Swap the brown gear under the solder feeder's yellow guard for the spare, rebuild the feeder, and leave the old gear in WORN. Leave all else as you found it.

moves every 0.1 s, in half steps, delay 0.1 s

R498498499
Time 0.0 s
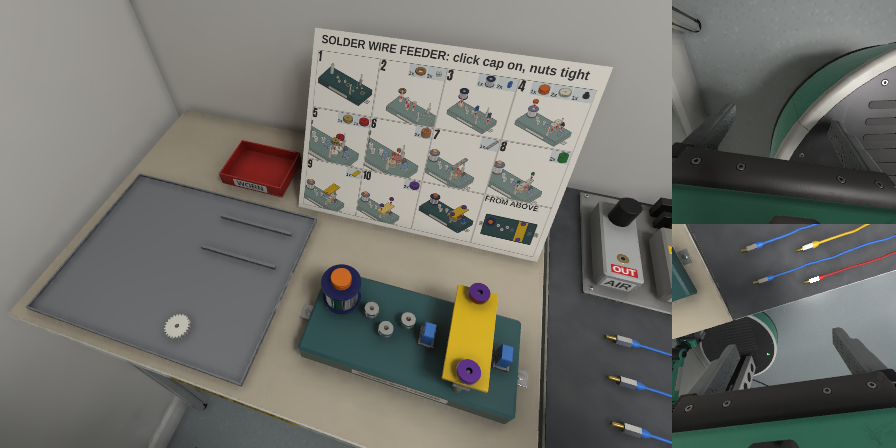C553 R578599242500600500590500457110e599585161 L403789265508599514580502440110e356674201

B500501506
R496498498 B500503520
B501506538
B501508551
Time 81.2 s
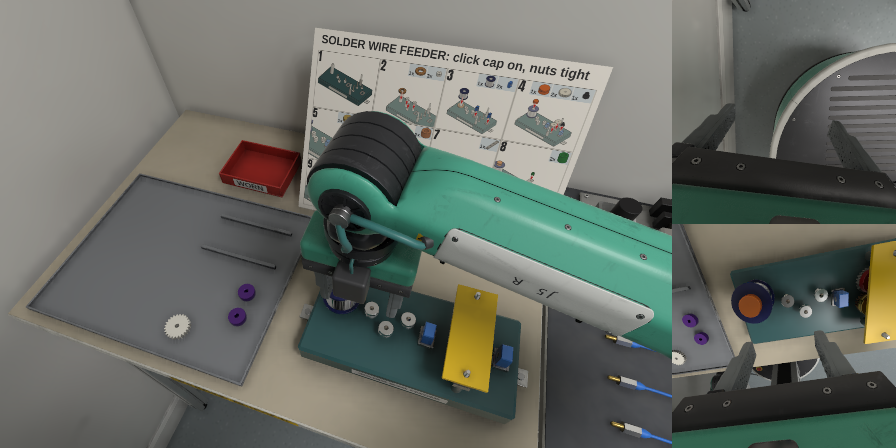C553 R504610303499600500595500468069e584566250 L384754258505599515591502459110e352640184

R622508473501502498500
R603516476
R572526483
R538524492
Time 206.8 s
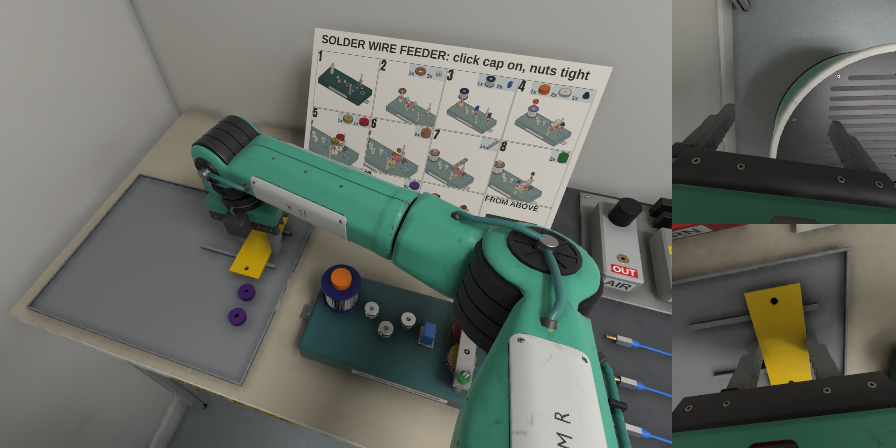C553 R457642346500600500595500468051e532581291 L384754258505599515591502459110e352639184

hold
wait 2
R501480498
R501460498
R502432496
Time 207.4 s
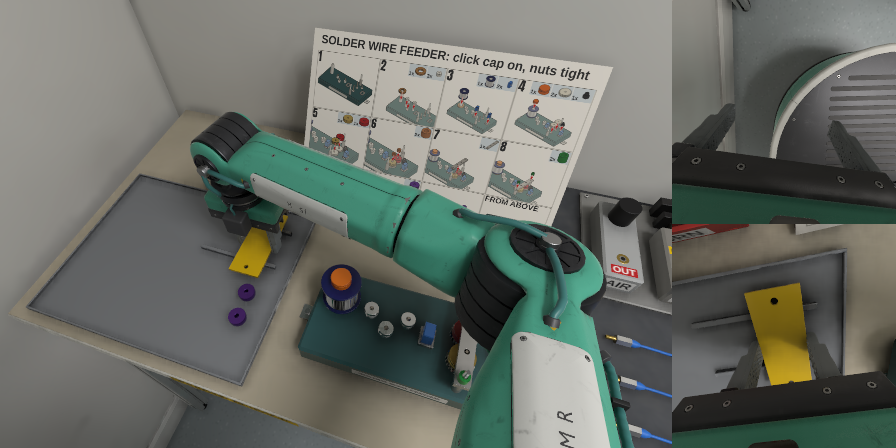C553 R457639346500600500595500468051e532581291 L384754258505599515591502459110e352639184

R508412492
R525396482
R546398467
R572418452
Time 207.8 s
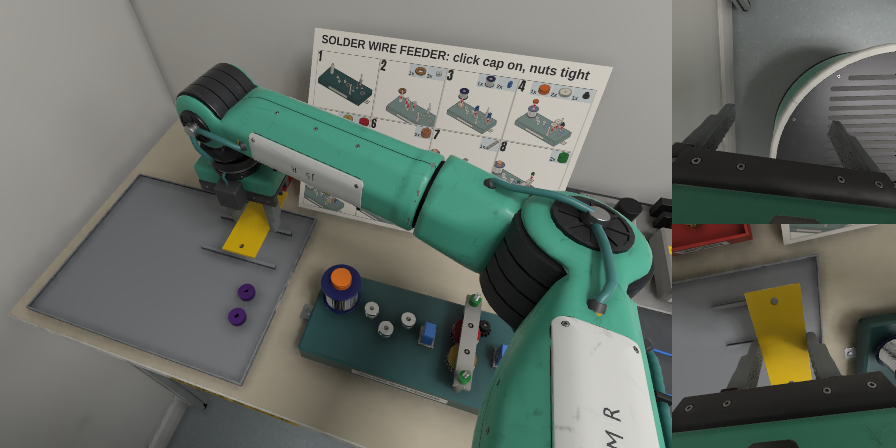C553 R462618342500600501595501468051e540569290 L384754258505599515591502459110e352639184

R591444439498502499500
R602470433
R606488430
R606498430
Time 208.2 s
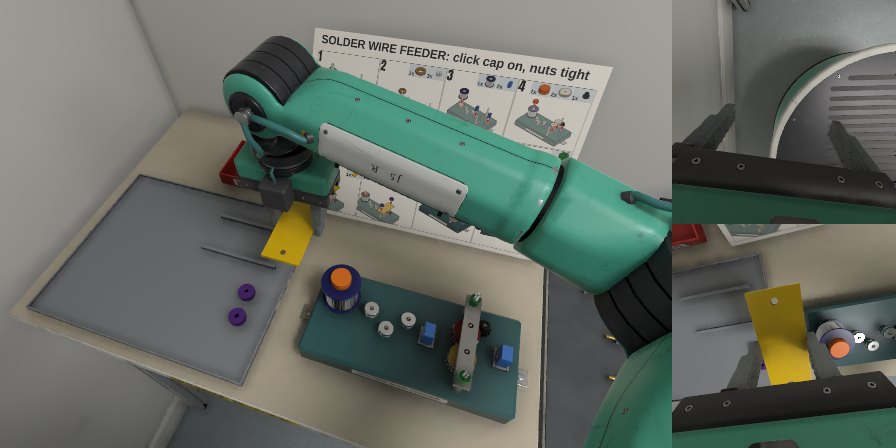C553 R483610329500600501595500468051e560566278 L384754258505599515591502459110e352639184

R607500428
R607500428
R607500428
R607502428
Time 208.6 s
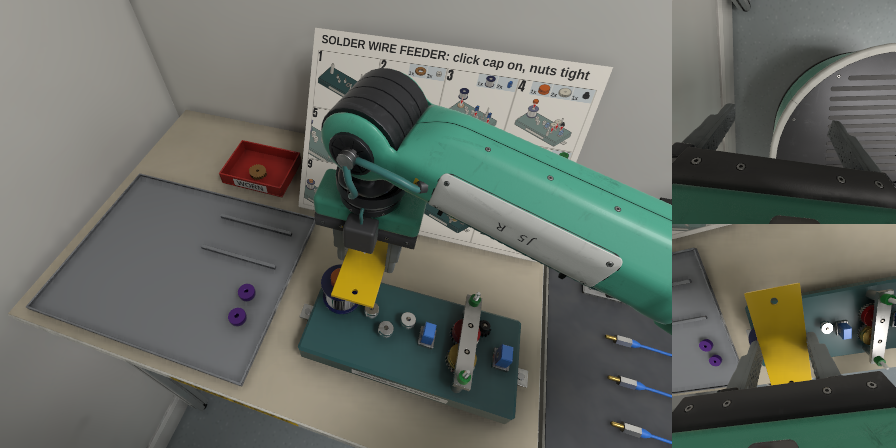C553 R506610314500600501595500468051e579566258 L384754258505599515591502459110e352639184

R607504428
R601512432
R591522439
R564530457
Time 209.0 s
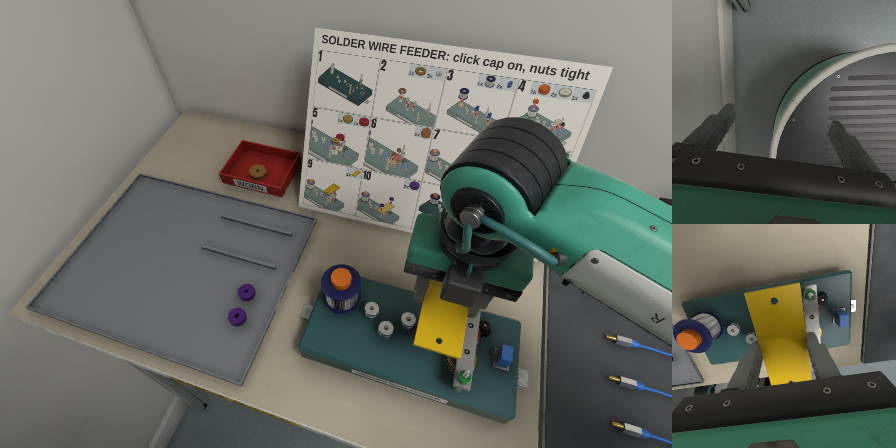C553 R525612302500600501595500468051e590565239 L384754258505599515591502459110e352639184

R534530477
R511520489
hold
hold
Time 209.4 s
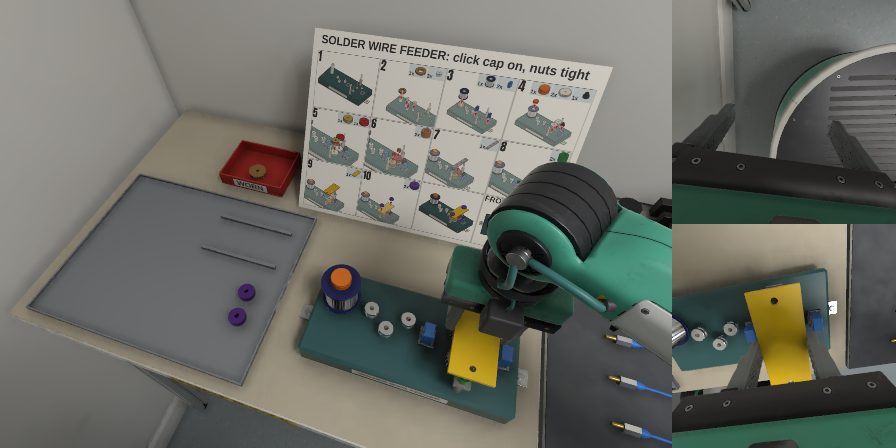C553 R532617297500600500595500468051e594565227 L384754258505599515591502459110e352640184

hold
R498498499
hold
R496498500
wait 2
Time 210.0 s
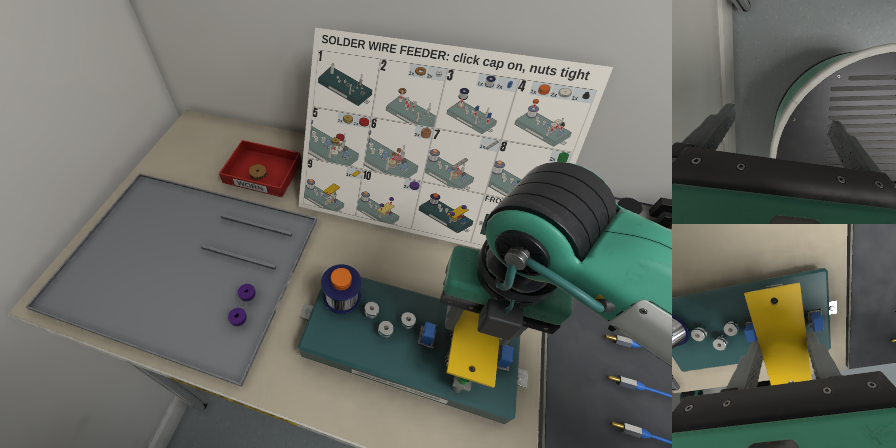C553 R532617297500600500595500468051e594565228 L384754258505599515591502459110e352640184

hold
R498500499
R496502500
R496506500
R498508499
R499508497
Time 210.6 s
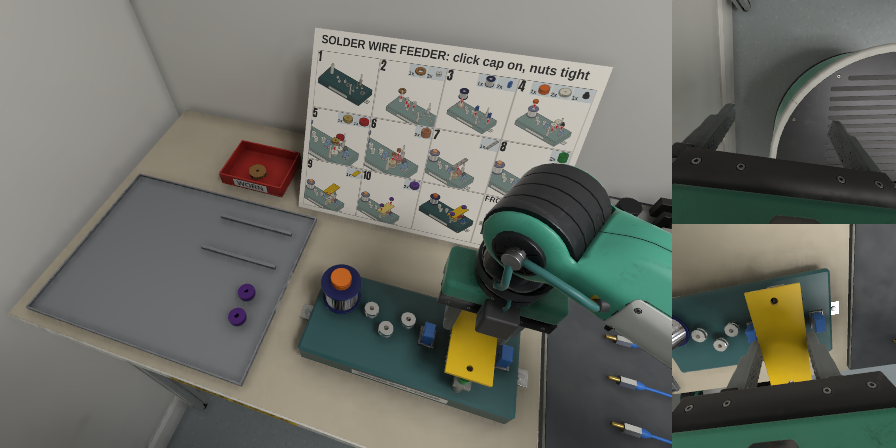C553 R532619298500600500595500468051e594566228 L384754258505599515591502459110e352640184

R499508497
R498508499
R498510499
R498510499
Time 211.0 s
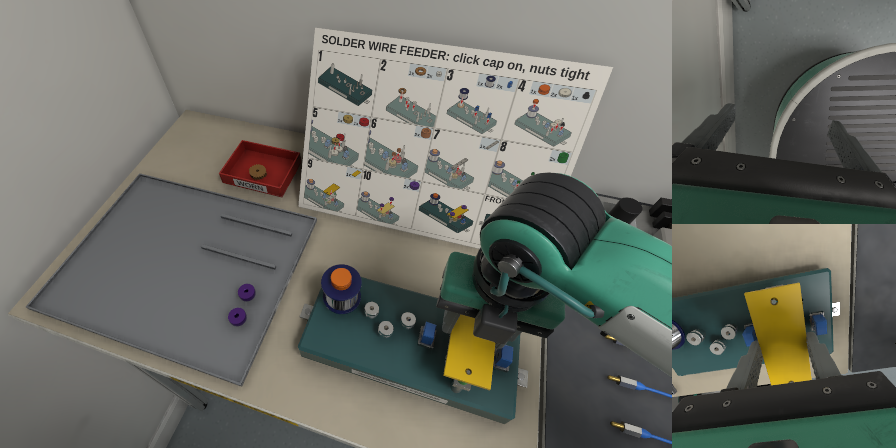C553 R532621297500600500595500468051e594567228 L384754258505599515591502459110e352639184

R498508499
R498506499
hold
hold
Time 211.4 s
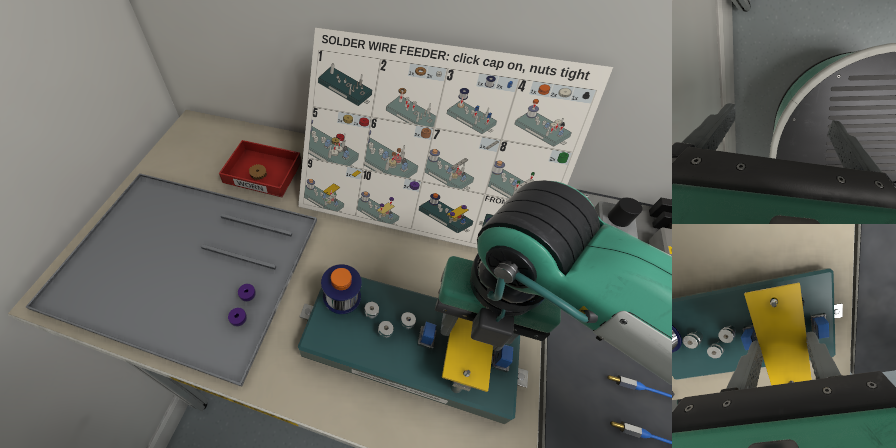C553 R532623297500600500595500468051e594567228 L384754258505599515591502459110e352640184

R498498499500500500516
hold
hold
hold
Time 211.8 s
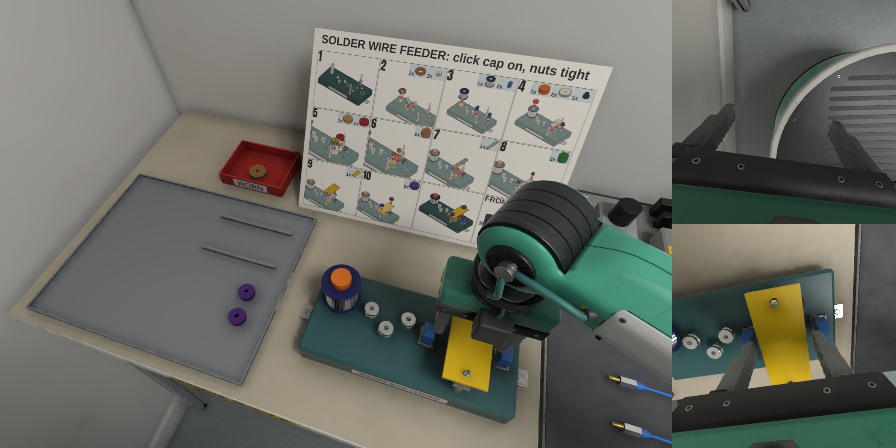C553 R532623298500600500595500468067e594567228 L384754258505599515591502459110e352640184

hold
R497490497
R496482498
R498470499
R493462501500500500476
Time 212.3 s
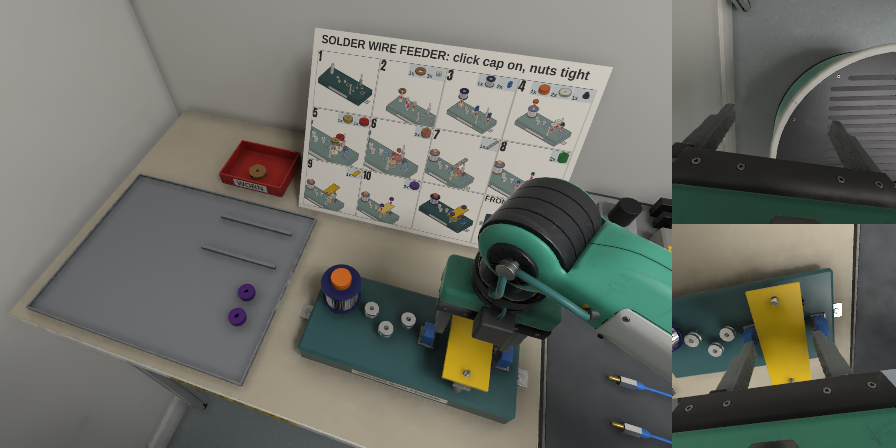C553 R532621297500600500595500468067e594566228 L384754258505599515591502459110e352640184

R465454505
R430452512
R401464519
R380482523e449504611
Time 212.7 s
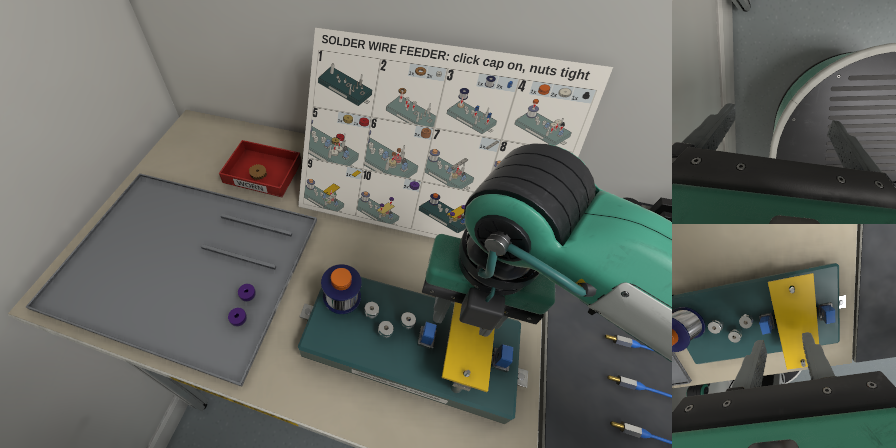C553 R522611299500600500595500468043e589566240 L384754258505599515591502459110e352640184

R371492523
R369496523
R371498522
R371498522
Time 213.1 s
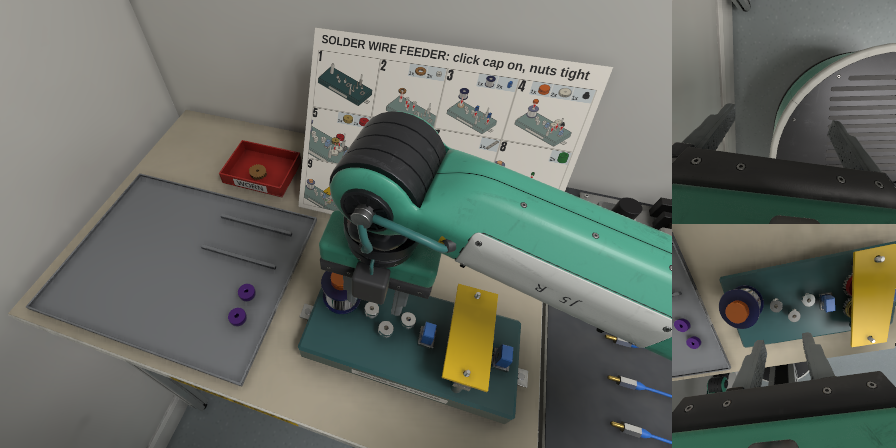C553 R495610305500600500595499468043e574568265 L384754258505599515591502459110e352639184

R371502522
R373510522
R380530521
R392556519
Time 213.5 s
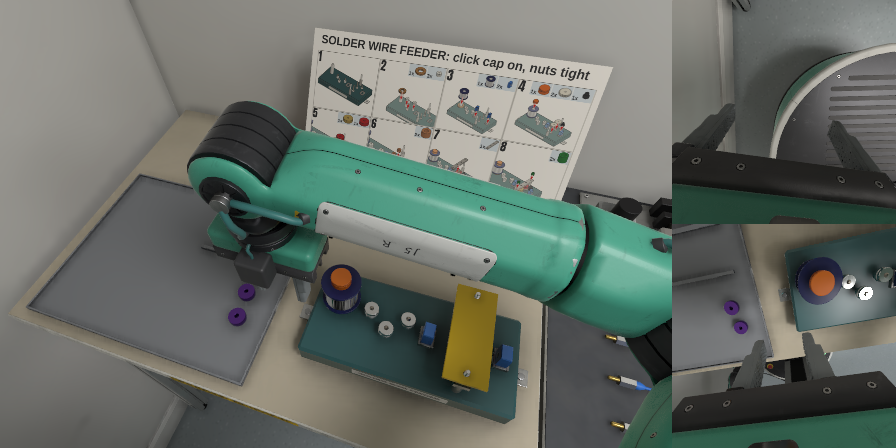C553 R471611309501600499595499468043e557570280 L384754258505599515591502459110e352639184

R420584514
R451598508
R478586501
R494562500
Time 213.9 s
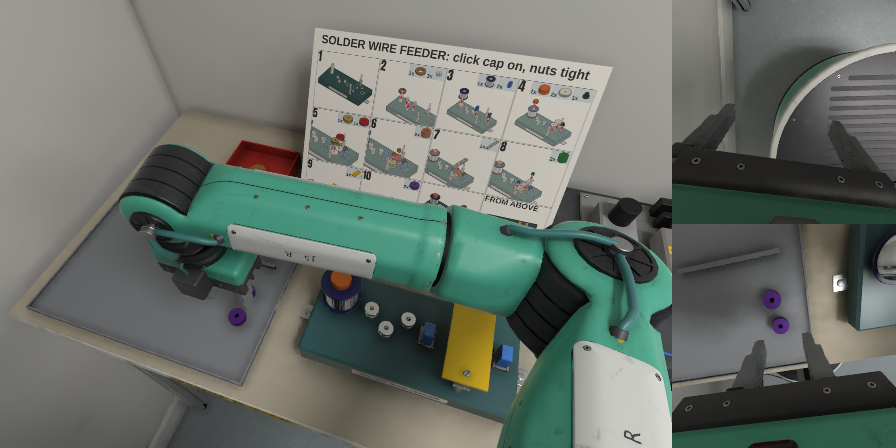C553 R452630313501600499595499467043e540581287 L384754258505599515591502459110e352639184

R501530498
hold
hold
hold
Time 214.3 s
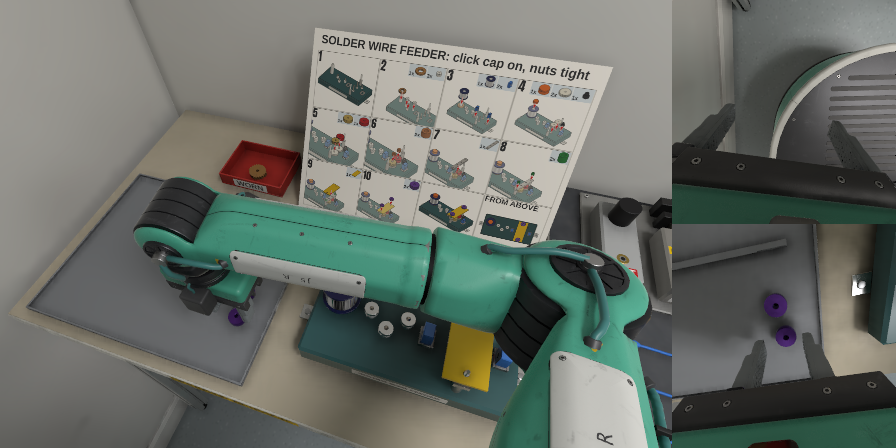C553 R451636313500600500595500467043e540583287 L384754258505599515591502459110e352639184

hold
R503500499
R503500497
hold
R502498496
hold
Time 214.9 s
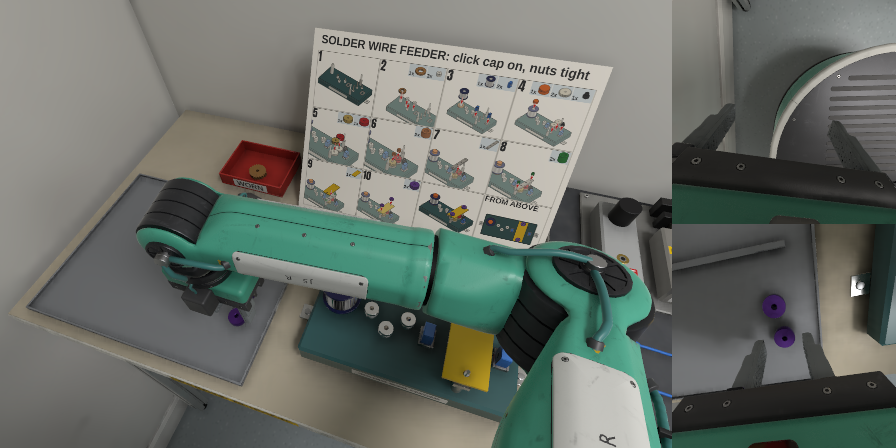C553 R452636313500600500595500467043e541583286 L384754258505599515591502459110e352639184

hold
R501510498
R501522498
R501528498
R501524498
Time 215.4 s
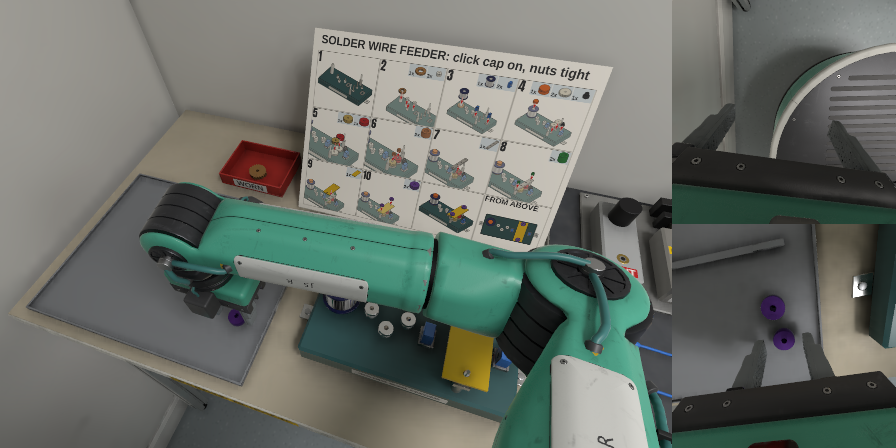C553 R452639313500600500595500467043e541585286 L384754258505599515591502459110e352639184

R501514498
hold
hold
R499498497500500500460
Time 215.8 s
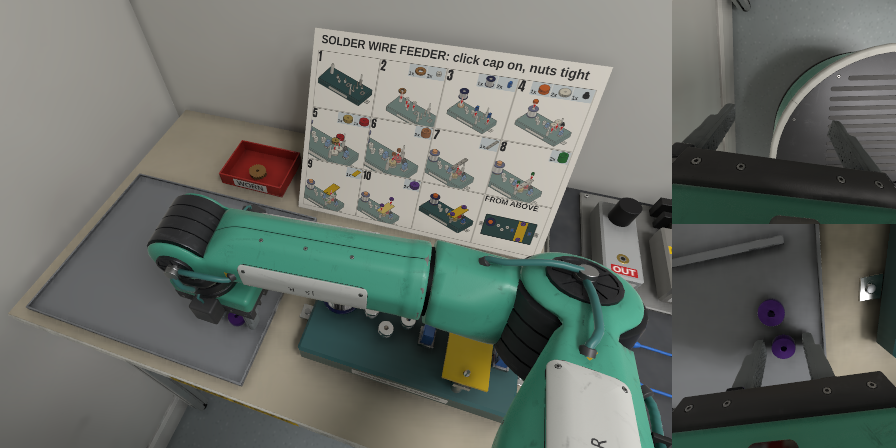C553 R452642313500600500595500467043e541586285 L384754258505599515591502459110e352639184

R499498497500500500460
R501498498500500500468
hold
hold
hold
